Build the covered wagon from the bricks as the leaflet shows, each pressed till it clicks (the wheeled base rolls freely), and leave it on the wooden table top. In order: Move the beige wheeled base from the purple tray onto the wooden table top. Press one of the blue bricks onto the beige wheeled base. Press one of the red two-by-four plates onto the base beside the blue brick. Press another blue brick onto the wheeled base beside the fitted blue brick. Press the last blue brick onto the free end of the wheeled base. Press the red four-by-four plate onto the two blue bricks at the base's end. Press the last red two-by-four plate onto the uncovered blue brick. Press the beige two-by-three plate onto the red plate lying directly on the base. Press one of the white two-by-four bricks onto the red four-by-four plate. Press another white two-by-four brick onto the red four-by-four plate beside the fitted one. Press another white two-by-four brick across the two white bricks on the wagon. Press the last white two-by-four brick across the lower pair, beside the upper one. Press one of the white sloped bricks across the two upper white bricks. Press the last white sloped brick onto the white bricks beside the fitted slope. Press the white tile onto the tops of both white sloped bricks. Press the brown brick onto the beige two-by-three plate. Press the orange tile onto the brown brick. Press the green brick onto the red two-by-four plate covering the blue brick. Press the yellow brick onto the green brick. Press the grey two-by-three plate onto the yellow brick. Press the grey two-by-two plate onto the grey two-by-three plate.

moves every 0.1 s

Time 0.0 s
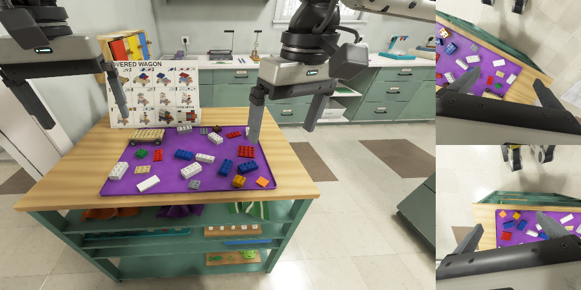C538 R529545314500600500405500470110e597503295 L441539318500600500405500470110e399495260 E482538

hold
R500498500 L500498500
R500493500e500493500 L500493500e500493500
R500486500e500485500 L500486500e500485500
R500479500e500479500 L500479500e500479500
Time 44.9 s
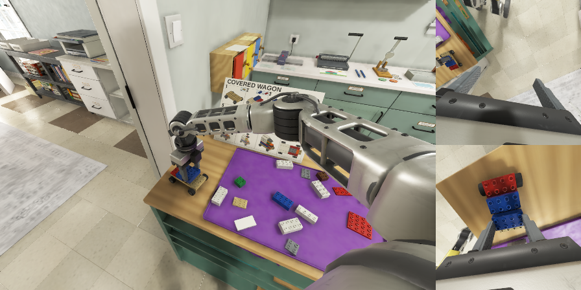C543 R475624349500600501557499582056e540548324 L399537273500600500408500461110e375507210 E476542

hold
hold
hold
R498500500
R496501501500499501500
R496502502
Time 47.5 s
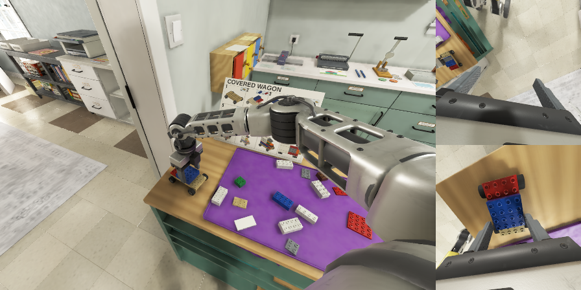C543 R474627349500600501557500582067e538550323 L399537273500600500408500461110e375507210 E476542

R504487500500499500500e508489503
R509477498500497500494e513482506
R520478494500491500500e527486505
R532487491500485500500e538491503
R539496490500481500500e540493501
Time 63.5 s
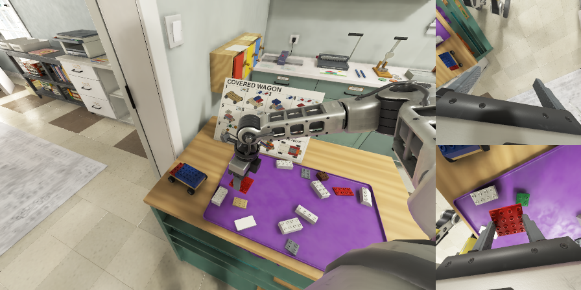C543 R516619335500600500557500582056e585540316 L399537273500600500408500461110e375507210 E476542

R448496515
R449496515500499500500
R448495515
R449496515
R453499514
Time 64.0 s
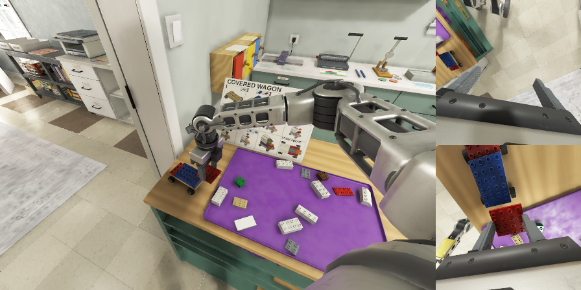C543 R489617343500600499557501582056e559543325 L399537273500600500408500461110e375507210 E476542

R460503512
R470508509
R479512507
R489512504
R496509501
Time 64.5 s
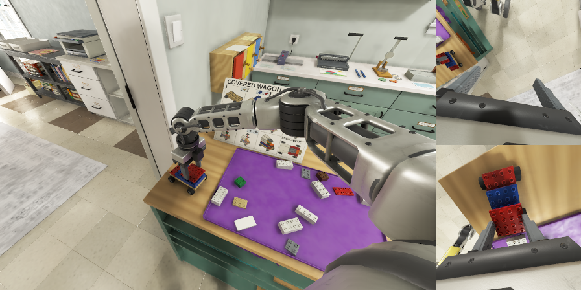C543 R477621347500600500557501582056e542546325 L399537273500600500408500461110e375507210 E476542

R500505500501500500500
hold
hold
hold
R500501501
R499503501
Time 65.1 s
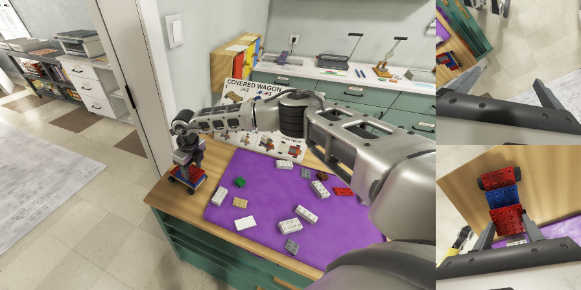C543 R477622348500600500557500582056e542547324 L399537273500600500408500461110e375507210 E476542

R499504500500500501500
R499504500
R500504500
R500504500
R501506499500500499500
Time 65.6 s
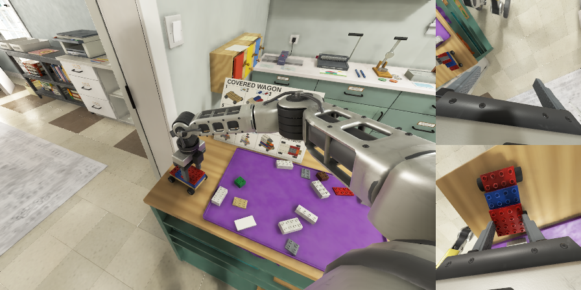C543 R476624348499600500557500582056e542548324 L399537273500600500408500461110e375507210 E476542

R502510498
R503515497499500499500
R504519496498500499500
R504521495
R504521495498500498500
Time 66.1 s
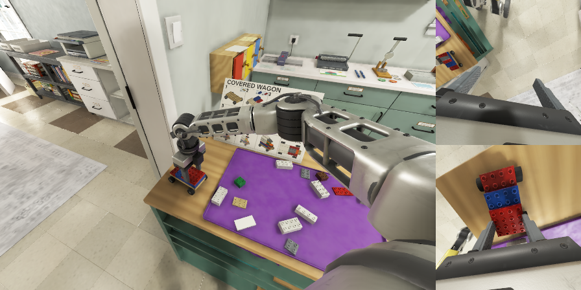C542 R476625348499600501557500582056e541549325 L399537273500600500408500461110e374507211 E476542

hold
hold
hold
hold
R502511498499500500500
R500502500500500500511
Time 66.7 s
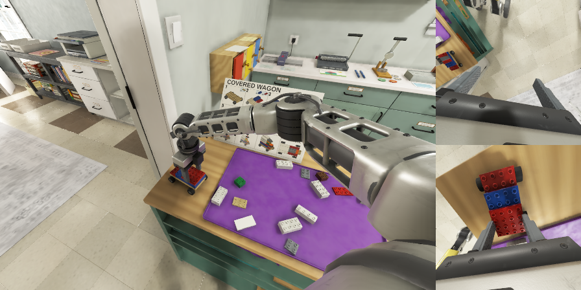C542 R477625348500600501557500582056e541549325 L399537273500600500408500461110e374507211 E476542

R499500501
hold
hold
R501497500
R504486500
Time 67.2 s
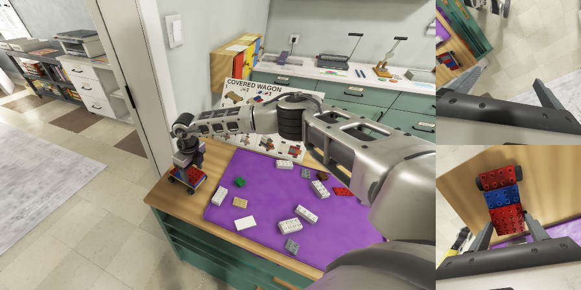C543 R477625347500600500557500582067e542548324 L399537273500600500408500461110e375507210 E476542

R511476500500502500494
R529477498500506500500
R546486497500510500500e548486501
R555496496500512500500e552490497
R556502496499512500500
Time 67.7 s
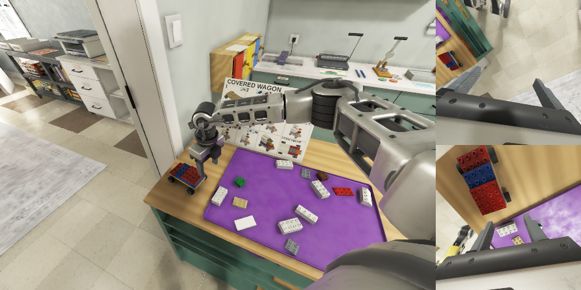C543 R494616346499600501567499575061e560542324 L399537273500600500408500461110e375507210 E476542

R557505496499512500500
R557505496499512500500
R557505496500512500500
R556505496500512500500
R556506496499512499500
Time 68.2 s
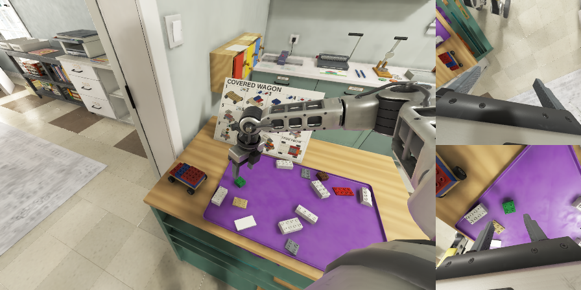C543 R524618343499600501582500558061e587540314 L399537273500600500408500461110e375507210 E476542

R556506496499512499500
R556505496500512500500
R557505496500512500500
R557505496500512500500
R556505496500512499500
